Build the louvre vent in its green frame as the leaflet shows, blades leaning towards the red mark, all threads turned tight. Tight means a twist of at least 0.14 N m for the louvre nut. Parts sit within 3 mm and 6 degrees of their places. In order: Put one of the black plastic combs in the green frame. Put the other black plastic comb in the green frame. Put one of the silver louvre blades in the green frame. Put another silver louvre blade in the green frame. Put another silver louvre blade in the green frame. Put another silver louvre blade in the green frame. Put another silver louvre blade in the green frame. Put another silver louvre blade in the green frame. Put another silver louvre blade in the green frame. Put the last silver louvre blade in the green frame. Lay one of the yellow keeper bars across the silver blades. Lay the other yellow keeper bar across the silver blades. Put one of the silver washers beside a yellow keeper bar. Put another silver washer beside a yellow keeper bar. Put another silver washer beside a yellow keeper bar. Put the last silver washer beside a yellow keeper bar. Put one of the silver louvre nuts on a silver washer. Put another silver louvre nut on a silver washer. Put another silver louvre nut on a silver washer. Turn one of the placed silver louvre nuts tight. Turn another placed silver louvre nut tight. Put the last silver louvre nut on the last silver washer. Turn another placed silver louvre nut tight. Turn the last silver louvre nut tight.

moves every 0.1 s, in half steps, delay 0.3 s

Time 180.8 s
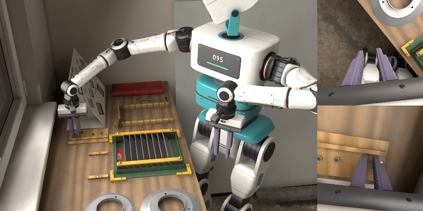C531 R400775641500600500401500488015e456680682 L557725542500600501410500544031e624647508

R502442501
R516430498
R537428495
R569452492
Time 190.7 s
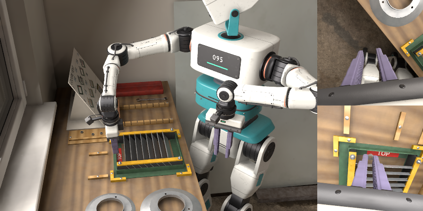C531 R456755585503598519467483593012e457672645 L557725542500600501410500544031e624646508

R501510498495418482500
R500508500496442488500
R500504500498464492500
R500502500499484494500
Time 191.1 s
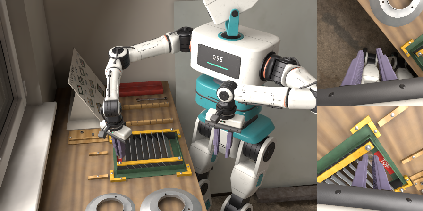C531 R459757582506598519412496547012e458673642 L557725542500600501410500544031e624646508

hold
R500500500500500500500
R500500500
hold
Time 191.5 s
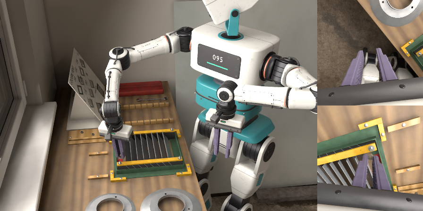C531 R459758582507598519405500532012e458674642 L557725542500600501410500544031e624647508

R498504492
R496508483502500501500
R495512485
R497514493
R499514497
R498510499
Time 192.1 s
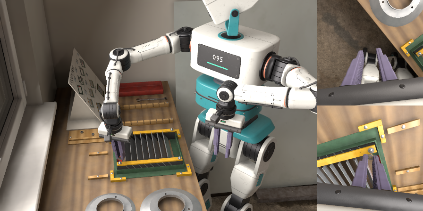C531 R459759581507598520405500532012e459674640 L557725542500600501410500544031e624647508

R500506500
R500502500
hold
hold
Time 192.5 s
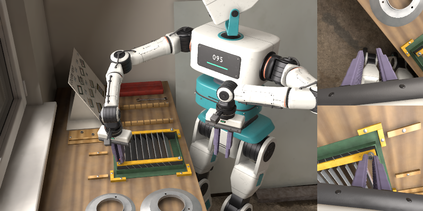C531 R459762580506598520405500532012e460676638 L557725542500600501410500544031e624646508

hold
R503500499500544500500
R505500496500590500500e494502520
R505500496499608502500
R506500494499608502500
R504500493500608500500
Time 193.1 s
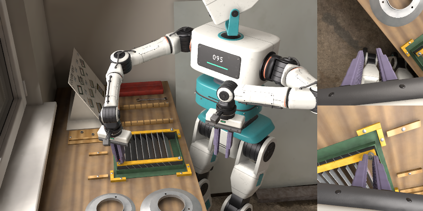C531 R459762580509598519410500544012e459676639 L557725542500600501410500544031e624647508

R503500492500608500500e489500538
R501500491500608500500e490496541
R500500493500608500500e491498547
R498500492500608500500
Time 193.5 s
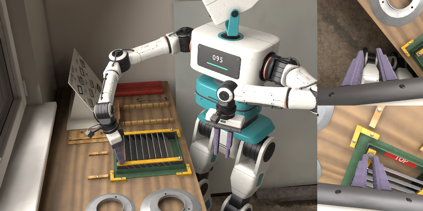C531 R460762579519598506471500596012e457678647 L557725542500600501410500544031e624647508

R498500492500610500500
R495500492500610500500e496494528
R494500494498608499500e496492524
R493500496498608499500e498496518
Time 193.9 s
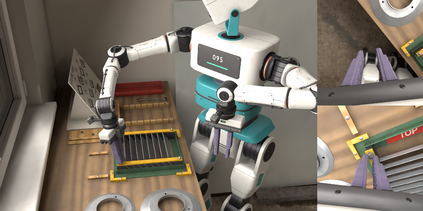C531 R459762577516598488559500580012e455677659 L557725542500600501410500544031e624647508

R493500496499610497500
R494500498498610499500
R493500500498610499500
R494500501498608499500e503508481
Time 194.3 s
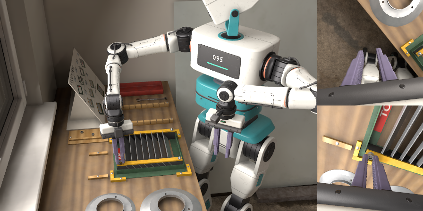C531 R458762576503598480598501521012e454676662 L557725542500600501410500544031e624647508

R493500503498608499500
R495500504498610499500
R497500505500610500500e509514460
R497500505500610500500
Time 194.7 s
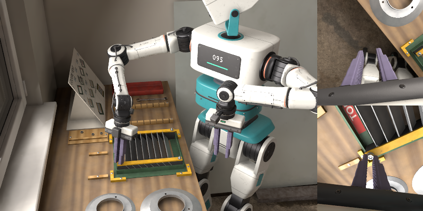C531 R457762577485598485575501434012e455679658 L557725542500600501410500544031e624646508

R498500506498610499500
R501500506497608501500e512514463
R501500506499608502500
R504500505499610502500
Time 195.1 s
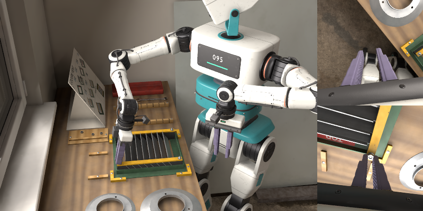C531 R456762578479598501502501400012e458682649 L557725542500600501410500544031e624646508

R504500505499610502500e513514473
R505500503499608502500
R506500502499600502500
R503500502499562502500
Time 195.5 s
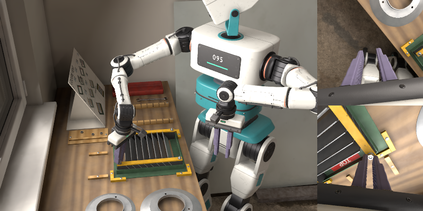C531 R457762579486598516427501431012e461685642 L557725542500600501410500544031e624647508

R500500500499522502500
R500500500
hold
hold
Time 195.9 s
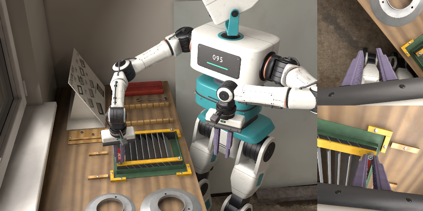C531 R458762580496598521402500482012e462687640 L557725542500600501410500544031e624647508

hold
hold
R499500497
hold
hold
R499500497500500500510
R499500497500500500507
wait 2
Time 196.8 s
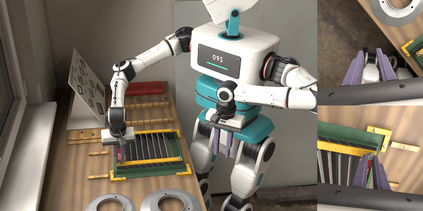C531 R458762580496598521401500483012e462688640 L557725542500600501410500544031e624647508

hold
hold
R502492501
R502478501e500504504
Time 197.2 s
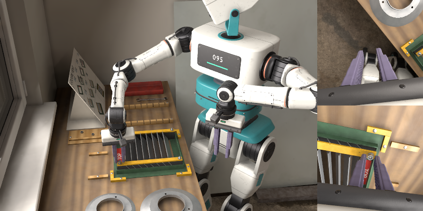C531 R458762579496598521401500483019e462688640 L557725542500600501410500544031e624647508

R489470517498494499500e492502523
R474476548498482496500
R458486575495472492500
R447496592494464491500
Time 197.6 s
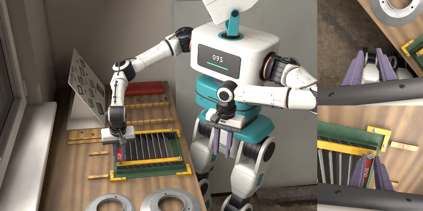C531 R458760579496598521401500483019e462688640 L557725542500600501410500544031e624647508

R442500601495460492500
R443502603495460492500
R443504603494460491500e498472606
R443504603494460494500
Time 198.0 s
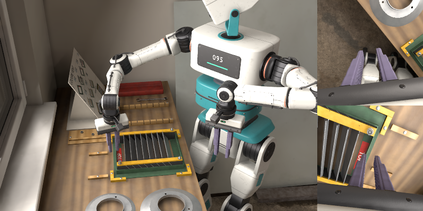C531 R447756597497599516408503460019e456685664 L557725542500600501410500544031e624647508

R443502603494460494500
R443502603494458494500
R441502602494458494500
R444506602493458496500
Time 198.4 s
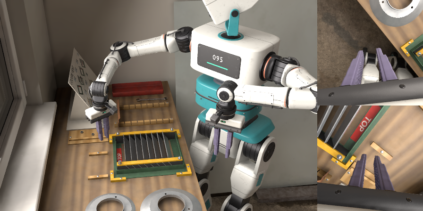C531 R436757617497599511422505437019e456681681 L557725542500600501410500544031e624647508

R454518582492454497500
R471540548492450497500
R488550518494456498500
R497540505497470501500
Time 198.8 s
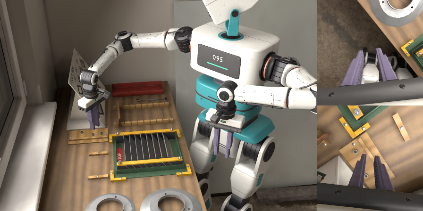C531 R423757639499600506446504416019e461675699 L557725542500600501410500544031e624647508

R500522500499484502500
R500508500500494500500
hold
hold
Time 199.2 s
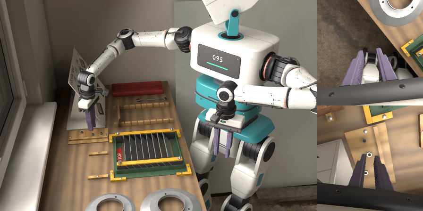C531 R419767646499600501476500403019e463676702 L557725542500600501410500544031e624647508

hold
R502512501500496500500
R502522501498494499500
R503528502498494499500
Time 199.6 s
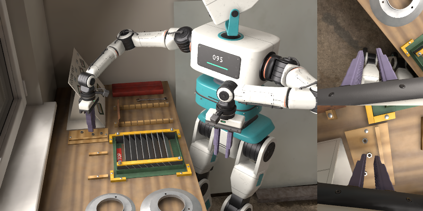C531 R419767645500600501477500403019e462676702 L557725542500600501410500544031e624647508

R502528501500494500500
R502524501
R500516500500498500500
R500508500
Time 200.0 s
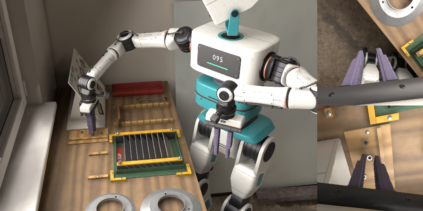C531 R420772646500600500481500402019e463677702 L557725542500600501410500544031e624647508

hold
hold
R500500500500500500481
hold
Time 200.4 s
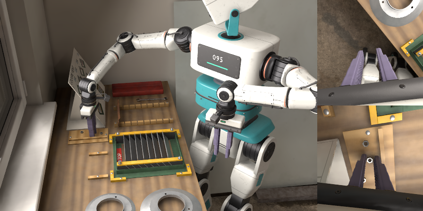C531 R420775646500600500482500402019e462678700 L557725542500600501410500544031e624647508

hold
hold
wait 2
R500498500
R500486500
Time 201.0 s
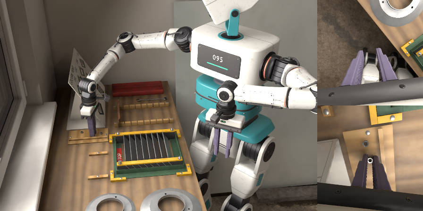C531 R420775646500600500482500402012e462679700 L557725542500600501410500544031e624647508

R500470500500496500500
R504464498500478500500
R509462497500458500500
R513454494500432500500
R517448492501410498500e502476511
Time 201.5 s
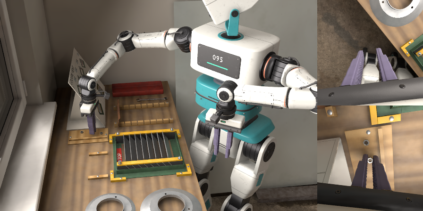C531 R420770646500600500489500401012e463676702 L557725542500600501410500544031e624647508

R527452484501398498500
R540460478500392500500
R561476465500390500500
R576490452500390500500
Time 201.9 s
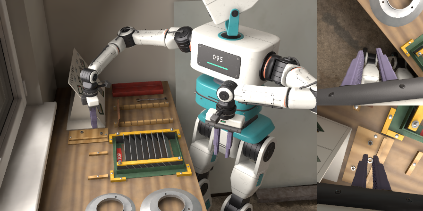C531 R424759644500600500550500414012e463672705 L557725542500600501410500544031e624646508

R585500446501390498500
R587500447501390498500
R586500448499390497500e487508475
R586500448498390499500
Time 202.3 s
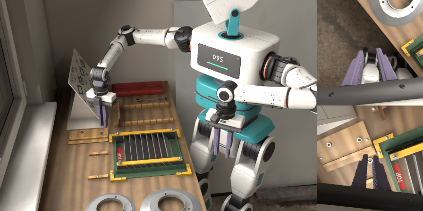C531 R440756634500600500598501480012e463672704 L557725542500600501410500544031e624646508

R585498446498390499500
R587500447500392500500
R584500447500392500500
R586498448500390500500
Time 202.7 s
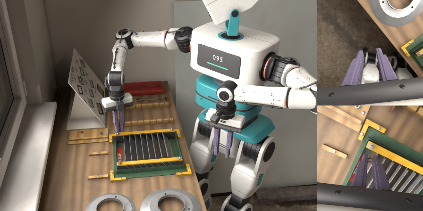C531 R459756623500600500580500560012e460676697 L557725542500600501410500544031e624647508

R587498447499390497500
R587500447499390497500e486516422
R584500447498390499500
R584498447497392501500
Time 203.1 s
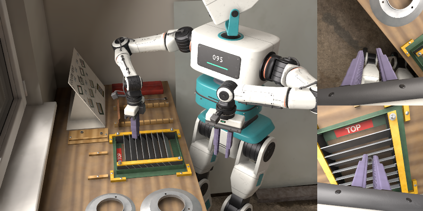C531 R478756612500600500509500600012e457681683 L557725542500600501410500544031e624647508

R586498448500392500500
R586498448500390500500
R585500446498390499500
R584500447498390499500
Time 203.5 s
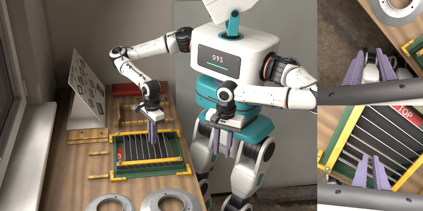C531 R495756602500600500440500580012e456684669 L557725542500600501410500544031e624647508

R572502456498392499500
R555504467498394499500
R531510482498406499500
R510512495498420499500
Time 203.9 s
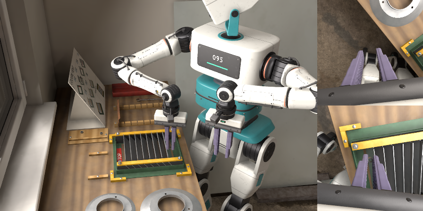C531 R513755591500600500400500509012e460686646 L557725542500600501410500544031e624647508

R500510500501444498500
R497506501500466500500
R500504500500484500500
hold
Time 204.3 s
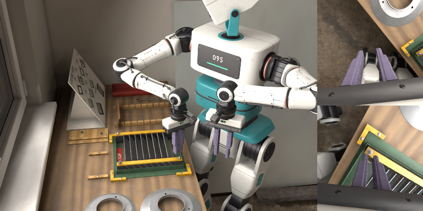C531 R519758587500600500418500443012e462684637 L557725542500600501410500544031e624647508

hold
R507502493
R513506487
R511512490
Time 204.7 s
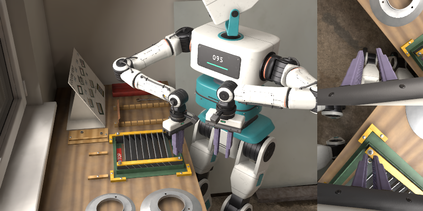C531 R519758587500600500423500437012e462684637 L557725542500600501410500544031e624647508

R506516494
R502514497
R500510500
hold
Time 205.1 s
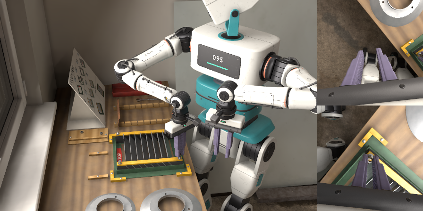C531 R521761585500600500422500437012e464685634 L557725542500600501410500544031e624647508

R500502500
hold
hold
R500500500500546500500
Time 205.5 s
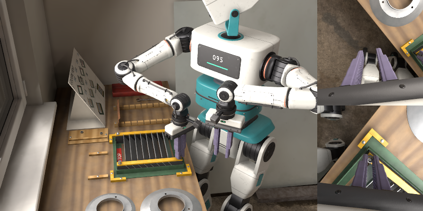C531 R521762585500600500422500437012e464686634 L557725542500600501410500544031e624647508

R498500499500592500500
R498500499502608501500
R500500500502610501500
R500500500500610500500
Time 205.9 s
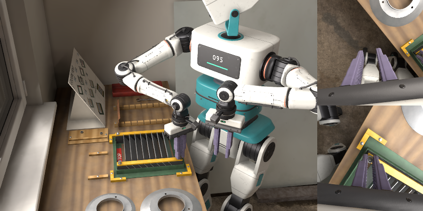C531 R521762585500600500406500467012e465688635 L557725542500600501410500544031e624647508

R500500500500610500500
R500500500500610500500
R500500500500610500500
R500500500500610500500
